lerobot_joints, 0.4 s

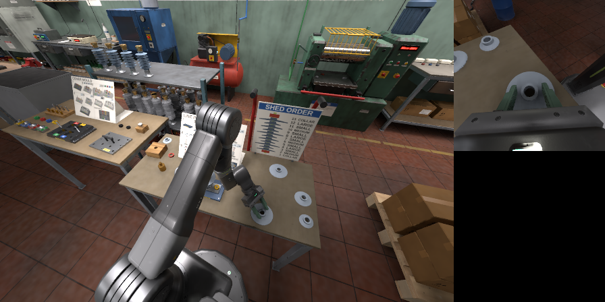R joints 92 65 98 -61 51 -21, -141 -435 24, -67 21 -71, 30 96 0, 52. Torso joints 459. Base. Head -62 45. Camera -133 -75 763, 33 -63 -71, -89 -46 0
{"j1.pos": 92.2, "j2.pos": 65.2, "j3.pos": 97.7, "j4.pos": -60.7, "j5.pos": 51.4, "j6.pos": -21.2, "grip.pos": 47, "t1.pos": 459.4, "forward.pos": 0.0, "left.pos": 0.0, "turn_left.pos": 0.0, "pan.pos": -62.4, "tilt.pos": 44.9}

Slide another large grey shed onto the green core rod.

{"j1.pos": 92.2, "j2.pos": 65.2, "j3.pos": 97.6, "j4.pos": -60.5, "j5.pos": 51.4, "j6.pos": -21.4, "grip.pos": 26, "t1.pos": 459.4, "forward.pos": 0.0, "left.pos": 0.0, "turn_left.pos": 0.0, "pan.pos": -62.3, "tilt.pos": 44.9}
